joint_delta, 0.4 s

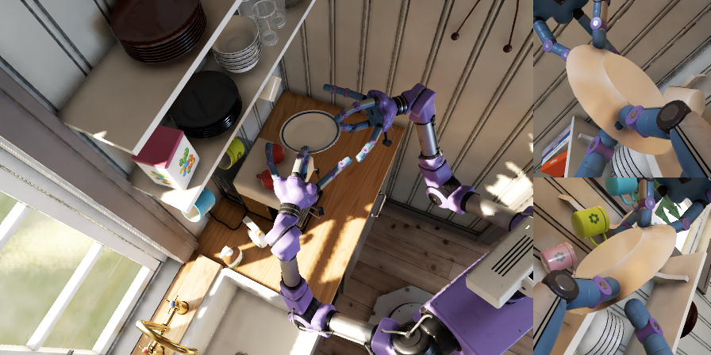R joints 52 -4 101 99 -91 0, 653 15 1476, 32 94 11, -3 -11 99, 14, tips 0 -16 178, 138 0 163, 0 17 178, -139 0 164. L joints 50 28 115 101 -86 19, 629 163 1483, 63 -78 -4, -3 3 -100, 0, tips 0 8 177, 127 0 173, 0 -10 178, -116 0 177. Camera 133 460 2530, 43 -13 -89, -57 -81 -15

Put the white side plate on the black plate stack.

R472594541578510515501t500499501i507500495m500500500r494500495 L498501501498507496500t500482487i503500497m499532476r500500500
